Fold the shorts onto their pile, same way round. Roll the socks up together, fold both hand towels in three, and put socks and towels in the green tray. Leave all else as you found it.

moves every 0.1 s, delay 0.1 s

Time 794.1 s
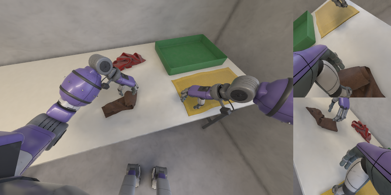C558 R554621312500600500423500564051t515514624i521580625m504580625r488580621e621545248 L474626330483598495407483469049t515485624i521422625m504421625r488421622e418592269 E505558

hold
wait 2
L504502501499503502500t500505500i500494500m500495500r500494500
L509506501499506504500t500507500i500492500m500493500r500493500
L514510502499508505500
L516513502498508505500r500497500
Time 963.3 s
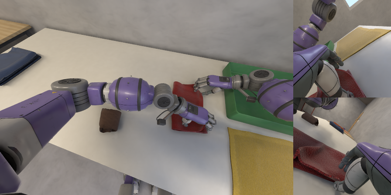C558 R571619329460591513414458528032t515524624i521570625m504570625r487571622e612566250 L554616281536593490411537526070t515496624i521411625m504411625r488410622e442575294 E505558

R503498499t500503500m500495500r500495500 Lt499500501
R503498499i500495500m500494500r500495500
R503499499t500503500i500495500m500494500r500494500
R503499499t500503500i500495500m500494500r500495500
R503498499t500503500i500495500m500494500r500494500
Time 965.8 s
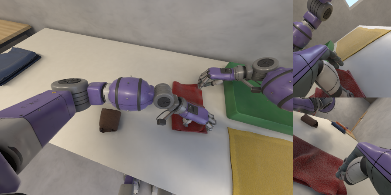C558 R568609334465593510410463525000t513545623i521544623m504547625r487547622e612561255 L554616281536593490411537526070t515495625i521411625m504411625r488410622e442575294 E505558

R477489511499497496500t504508497
R477490512499497497500t504510496i499498499m500499498
R481492511499496497500t505514494i499494497m501496497
R490497508500496498500t504515493i500493496
R501503505500496500500t504514493i500494497m500496498
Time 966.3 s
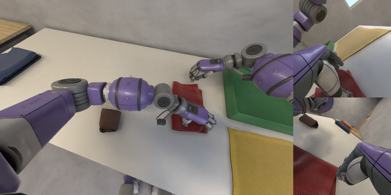C558 R559605339470595506407469519000t512545623i521547624m504550625r487551622e607560263 L554616281536593490411537526070t515495624i521411625m504411625r488410622e442575294 E505558

R511510503500496502500t502505498i501499500m499499500 Lt500501500
R518515502501497503500t501497500i500503501m499501501e495503506
R518518500501497503500i500503501
R518518499501498502500
R515516498500498502500i501502501
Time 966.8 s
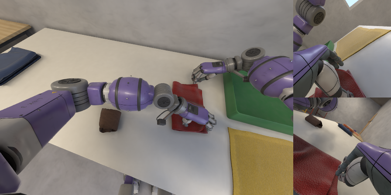C558 R565611340465594505407465514000t512543622i522549625m503551625r487551622e605562266 L554615281536593490411537526070t515496624i521411625m504411625r488410622e442575294 E505558

R512514498500499502500
R509511499 Lt500500501
R505508499
R502503500500500500500i499499500
R501501500m500499500
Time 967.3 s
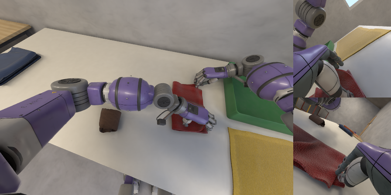C558 R570617339463593505408463513000t513542622i523551626m503551626r487551622e602564268 L554615281536593490411537526070t515496625i521411625m504411625r488410622e442575294 E505558

hold
R500500500t501501500m501499499
R501498499t501500501i500501500m501501500r500502500
R504494498500501500500t501491501i501509501m500509500r500509500 Lt499501499
R507491496500502501500t500480501i501519501m500516501r500520500
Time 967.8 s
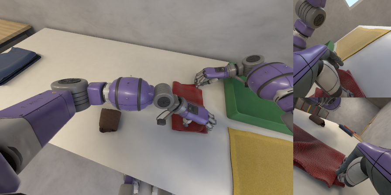C558 R571616339463593505408463513000t513541623i522550626m504553626r487553622e603564267 L554615281536593490411537526070t515495625i521411625m504411625r488410622e442574294 E505558

R510489493500502501500t501478500i501522501m500519500r500522500
R512490489500502502500i500519499m501515500
R512495485501503503500t501492500i499511498m500510499 Lt500501500
R511500482501503503500m500505500
R510503480500503502500m500502500
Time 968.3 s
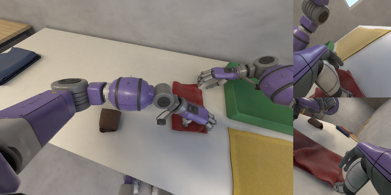C558 R577613332460591508410459517041t514519624i522574625m504574625r487575622e609563258 L554615281536593490411537526070t515496624i521411625m504411625r488410622e442575294 E505558

R505505482500502502500t501501501i499500500
R501510487
R498513493e501501496
R497513497
R498510499 Lt501500500
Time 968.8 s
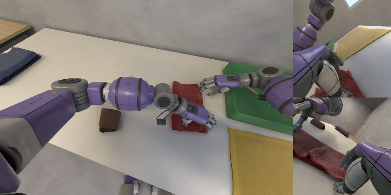C558 R577617327459591509411458519040t515520625i521575625m504574625r487575622e612564252 L554616281536593490411537526070t515496624i521411625m504411625r488410622e442575294 E505558

hold
hold
hold
hold
R498500501
R495500502
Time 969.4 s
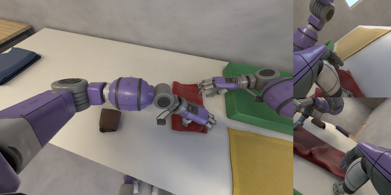C558 R577619327459591509411458519040t515520625i521575625m504574625r487575622e611565253 L554616281536593490411537526070t515496624i521411625m504411625r488410622e442575294 E505558

R493500503
R491500503
R490500504
R489500504 Lt500499500
R489500504
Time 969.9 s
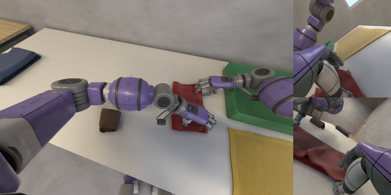C558 R573619328459591509411458519040t515520625i521575625m504574625r487575622e611565253 L554616281536593490411537526070t515496624i521411625m504411625r488410622e442575294 E505558

R489499504
R490496504
R492494504
R492492504
R493492503 Lt500500501
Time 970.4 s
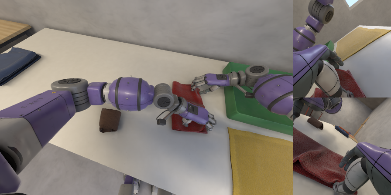C558 R567617330459591509411458519040t515520625i521575625m504574625r487575622e610566255 L554616281536593490411537526070t515495624i521411625m504411625r488410622e442575294 E505558

R493492503
R494493503
R495494502
R496496501
R498498501
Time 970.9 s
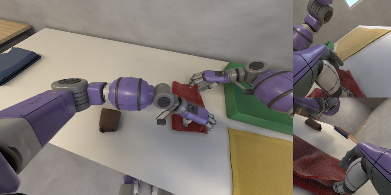C558 R564614332459591509411458519040t515520625i521575625m504574625r487575622e610565256 L554616281536593490411537526069t515495625i521411625m504411625r488410622e442575294 E505558

Lt499501499
R500500500
hold
R500500500500500499500
R499503501499500495500
R497506501498500490500
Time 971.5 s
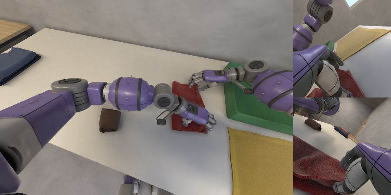C558 R564614332460591509411459519040t515520625i521575625m504574625r487575622e610565256 L554616281536593490411537526070t515496624i521411625m504411625r488410622e442575294 E505558

R496507501497500488500
R497506501498500488500
R498505500499500492500 Lt500501500
hold
R500500500
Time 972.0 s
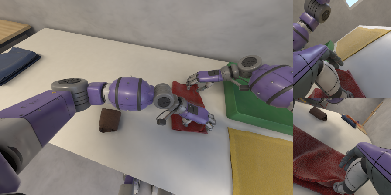C558 R563617332477597506405476520040t515520625i521575625m504574625r487575622e610562257 L554616281536593490411537526070t515496624i521411625m504411625r488410622e442575294 E505558

hold
Rt500503500i500497500m500497500r500496500 Lt501500500
R501501500499500499500t500506500i500495500m500495500r500494500
R502501499499500498500i500495500m500495500
R502501499499500498500t500505500i500495500m500495500r500494500
R503501499499500497500t500505500i500495500m500495500r500494500
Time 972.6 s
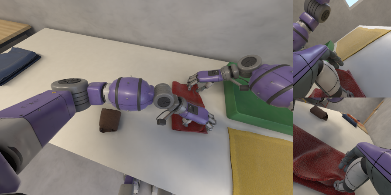C558 R564617332478598505405478520030t515525625i521570625m504570625r487569622e610562258 L554616281536593490411537526070t515496624i521411625m504411625r488410622e442575294 E505558

R503502499500500497500t500505500i500495500m500495500r500494500e502495502
R503501499500500497500t500505500i500495500m500494500r500494500
R502501499499500497500t500505500i500494500m500494500r500494500
R502501499t500505500i500494500m500494500r500494500
R502501499499500498500t500505500i500494500m500494500r500494499
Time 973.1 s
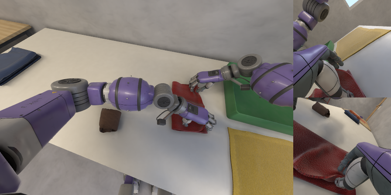C558 R565618331484599503404483521015t515532625i521562626m504561626r487560622e611560258 L554616281536593490411537526070t515496624i521411625m504411625r488410622e442575294 E505558

R503501499500500497500t500505500i500494500m500494500r500494499
Rt500505500i500494500m500494500r500494500
R501501500t499506500i500493500m500494500r500495500
Rt499506499i500493499m500494499r500495500 Lt499500500
Rt500507499i500492498m500493499r500495500
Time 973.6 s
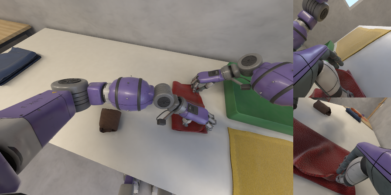C558 R566618331486599503403486520001t515538625i522553626m504553626r487551622e611560258 L554616281536593490411537526070t515496624i521411625m504411625r488410622e442575294 E505558

Rt500508499
Rt501519493i498489496m501494497
Rt504535483i497481491m501490493
Rt506545473i496474486m502486491
Rt507542475 Lt500500501
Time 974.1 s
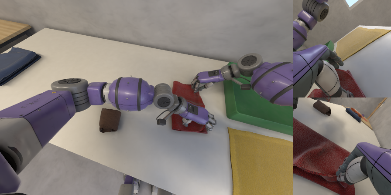C558 R566618331486599503403486520000t513544624i521546624m502552626r487547622e611560258 L554616281536593490411537526070t515496624i521411625m504411625r488410622e442575294 E505558

Rt508539477
Ri497481489
Lt501500500
R500499500
R499497502500499500500 Lt500501499
R498494504
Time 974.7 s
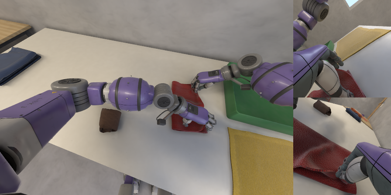C558 R566618331486599503403486520000t512547623i521545624m501553626r487547622e611560258 L554616281536593490411537526070t515495625i521411625m504411625r488410622e442575294 E505558

R497493506500498500500
R497493507500498500500
R498495508500498500500
R499498509500498500500
R500500511500497500500
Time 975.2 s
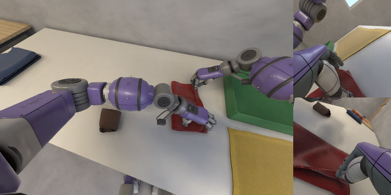C558 R565615335486599503402486517000t512547623i521545624m501553626r487547622e609559261 L554616281536593490411537526070t515496624i521411625m504411625r488410622e442575294 E505558

R501501511500497500500
R500502508
R500502505500499499500t508535478
hold
hold
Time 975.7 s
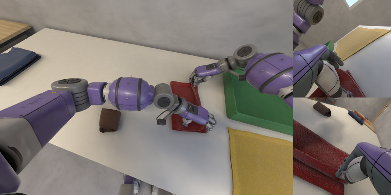C558 R565616339486599502402486513000t512547623i521545624m501553626r487547622e605560267 L554616281536593490411537526070t515496624i521411625m504411625r488410622e442575294 E505558

hold
R502500500t508533480i497482490m504486493 L501498500
R503499499t506518491i499493496m504493496r500506500 L501494500
R505496498t504496499i500508500m503503498r500508500 L501490500500500501500
R506494498t503484502i500516502m502509499r500511500 L501488500
R506492498t502481502m501509499r501508499 L502487499501500502500
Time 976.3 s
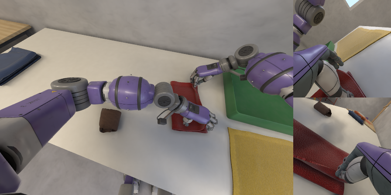C558 R566615338487599502402487513000t514548622i523548624m503554626r487552622e605560266 L554613281535593490411537526070t515496624i521411625m504411625r488410622e442574294 E505558

R505492498t502481503i500510501m501508500r500508500 L502487499501500502500
R504490498500501500500t500493501i499504500m501503500 L502488499501500503500
R504489498t499500500 L502489500501500503500
R504488498500502500500t500503500m500498500 L503489499501500503500
R504487498500503501500 L503489499501500503500
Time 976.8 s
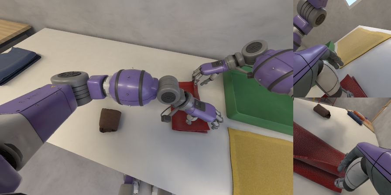C558 R569610337487599503402487514019t515529625i521562625m504564625r487562622e608558264 L555607281531595492409532526070t515496624i521411625m504411625r488410622e444570297 E505558

R504485498500503500500 L503490499501500504500
R503485499500503500500i500501500m500498500 L502491499501500505500
R502487499500502500500 L502493499501500504500
R501491499500502500500 L502496499
R500495499 L501498499500500501500
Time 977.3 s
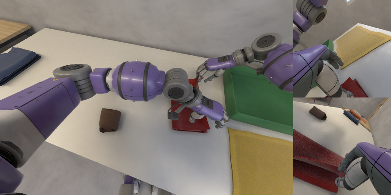C558 R571603336487599503403486519016t515531624i521562625m504563626r487562622e611555262 L556602281524597493407525527070t515496624i521411625m504411625r488410622e449565300 E505558

R500498500m500499499
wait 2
Ri500501501
hold
R499501501e500497502
R496503502
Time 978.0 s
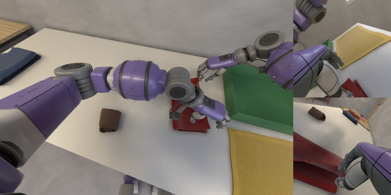C558 R571602336487599503403486520016t515531624i521562626m504562625r487562622e611554261 L556602280524597493407524527070t515496624i521411625m504411625r488410622e449565300 E505558

R492505503500499500500
R489508505500498500500
R489511506500498500500
R493512505500498500500
R496513503500498500500i500501499
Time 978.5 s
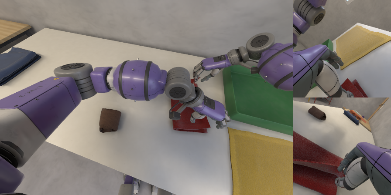C558 R566606339487599503403486518016t515531624i521563626m504562625r487562622e608556265 L556602280524597493407524527070t515496624i521411625m504411625r488410622e449565300 E505558

R500514503500498500500
R502515503500498500500
R503515503
R504514502500499500500
R505511501500499500500i501500500
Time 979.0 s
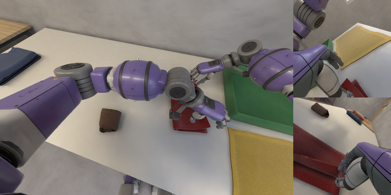C558 R566613340486599502402486515016t515531624i521563625m504562625r487562622e605559267 L556602280524597493407524527070t515496624i521411625m504411625r488410622e449565300 E505558

R503507500500499500500
hold
Ri500499501
Ri499499501m500500501
hold
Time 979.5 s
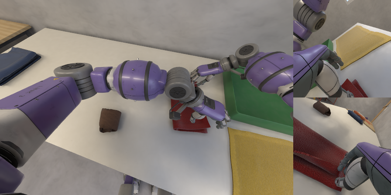C558 R568616340486599502402486513016t515531624i522563625m504562625r487562622e604560268 L556602280524597493407525527070t515496624i521411625m504411625r488410622e449565300 E505558

Rt499490500i499492500m500509500r500511500
Rt496475500i500488497m500510500r501512501
Rt496471500i500488497m500510500r501513501
Rm500512500r500513500
Rm500512500r500512499
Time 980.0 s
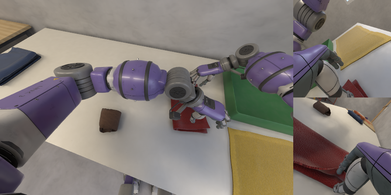C558 R568616340486599502402486514039t512507625i521551623m504572626r488575623e604560268 L556602280524597493407525527070t515496624i521411625m504411625r488410622e449565300 E505558

Rm500512499r500510499
Rm500508500
hold
Rm500502500
hold
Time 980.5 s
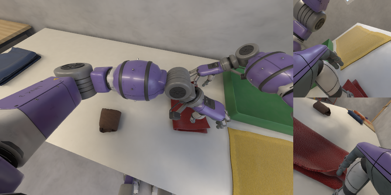C558 R568616340486599502402486514052t511501625i521549623m504587625r488587622e604560268 L556602280524597493407525527070t515496624i521411625m504411625r488410622e449565300 E505558

hold
R505499499
R509498498
R514496497
R516493496
R516490495500501500500
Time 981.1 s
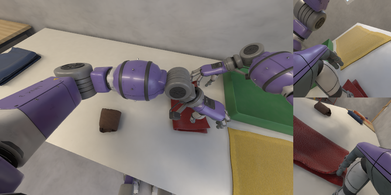C558 R572615339486599502402486514052t511501625i521549623m504587625r488587622e605559267 L556602280524597493407525527070t515496624i521411625m504411625r488410622e449565300 E505558

R514488495500502500500
R512485495500503500500e511490491
R510481495500504500500
R508479495500506500500
R506478495500507500500
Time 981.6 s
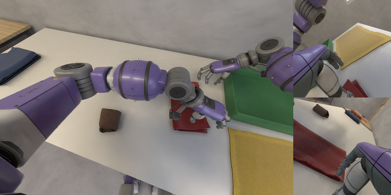C558 R579605336487599503403486520052t511501625i521549623m504587625r488587622e611554261 L556601280524597493407525527070t515496624i521411625m504411625r488410622e449565300 E505558

R504481496500506500500
R501486497500504500500
R500493499
R500498500500501501500
R500500500
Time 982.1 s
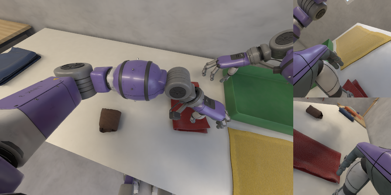C558 R580599335487599504405486527052t511501625i521549623m504587625r488587622e614552258 L556602280524597493407525527070t515496624i521411625m504411625r488410622e449565300 E505558

hold
E498500
E484497
E456491
E422484
E390477
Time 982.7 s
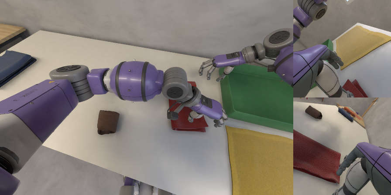C557 R570599342486599503403486518052t511501625i521549623m504587625r488587622e611552268 L551602285524597496405525517070t515496624i521411625m504411625r488410622e443565295 E500557

E367472
E355470
E355470
E371474
E397479
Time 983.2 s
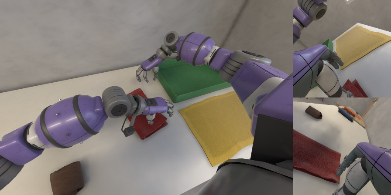C549 R491602360487599494411486457052t511501625i521549623m504587625r488587622e568555325 L509604304522597511413525458070t515496624i521411625m504411625r488410622e416568247 E464549

E432486
hold
hold
hold
hold
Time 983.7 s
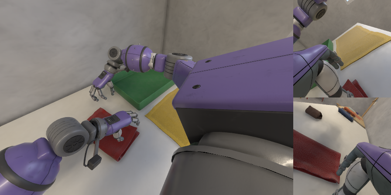C545 R444603347490599490433486427052t511501625i521549623m504587625r488587622e528556343 L482606301517597518434525429070t515496624i521411625m504411625r488410622e416569215 E442545

hold
hold
R494500494501500499500t504499500i500506501m500499500r500499500 L494500495499500501500t500498500i500501500m500501500r500501500e495495495
R487501488501501499500t504504500i500528502m500495500r500495500 L487501489t500492500i500506500m500507500r500507500e492493489
R480502480501501498500t503510500 L480501483498500501500t500488500i500512500m500512500r500512500
R475502474502502498500t501511500m500495500r500495500 L475501479498500502500t500495500i500502500m500501500r500506500
